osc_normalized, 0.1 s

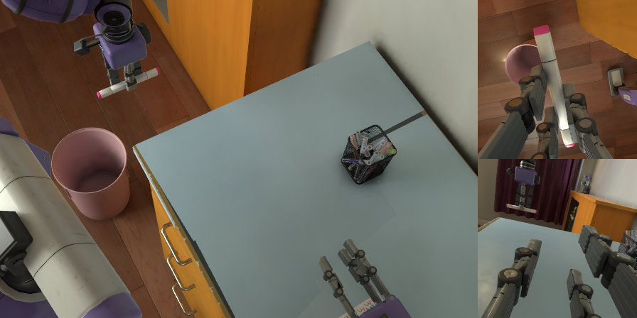R 611 -145 879, 0 100 0, 100 0 0, 38. L 448 446 818, 0 -1 -100, 0 -100 1, 14. Camera 238 -331 1949, 26 38 -89, 87 -49 5

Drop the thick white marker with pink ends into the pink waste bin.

[0.000, 0.000, 0.000, 0.000, 0.000, 0.000, 0.40, -0.051, 0.064, -0.119, 0.000, 0.000, 0.000, 1.00]
